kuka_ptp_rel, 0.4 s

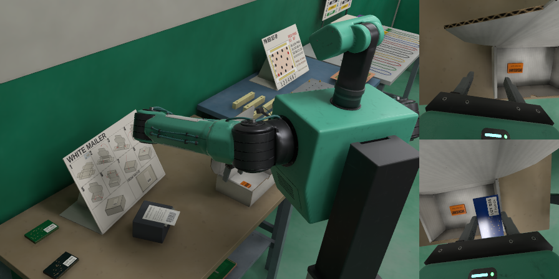R joints 58 38 -76 102 59 -80 31, 575 -152 135, 14 8 -99, 51 -86 1, 55. L joints 73 26 -103 113 57 -81 112, 468 55 127, 17 5 -98, 32 -95 1, 71. Torso joints 774. Base. Camera -763 811 1152, 76 -39 -52, -41 -91 9

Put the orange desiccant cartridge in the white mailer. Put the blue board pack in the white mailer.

R: PTP_REL {A1 -1.47, A2 -5.10, A3 -3.06, A4 -1.72, A5 -4.26, A6 1.51, A7 4.68}
R: GRIP(45.9)
L: PTP_REL {A1 1.90, A2 15.75, A3 -6.03, A4 11.08, A5 -5.29, A6 6.75, A7 -13.07}
L: GRIP(75.8)
